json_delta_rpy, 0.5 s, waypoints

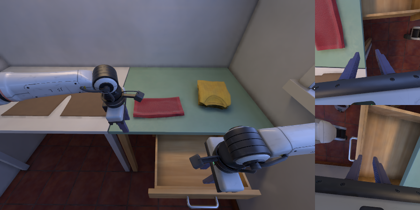R 295 -160 874, 8 1 -100, 100 6 8, 34. L 464 159 919, 15 0 -99, -98 -13 -15, 50. Base. Head 3 45. Camera 151 4 1360, 71 4 -71, 5 -100 0

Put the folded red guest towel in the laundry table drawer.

{"right": {"position": {"x": 83.5, "y": 17.3, "z": 22.5}, "rotation": {"roll": 0.2, "pitch": -1.8, "yaw": 1.1}, "grip": 0.30}, "left": {"position": {"x": 41.1, "y": -6.8, "z": -6.9}, "rotation": {"roll": -0.7, "pitch": -0.7, "yaw": -0.5}, "grip": 0.37}, "head": {"pan": 0.0, "tilt": 0.1}}
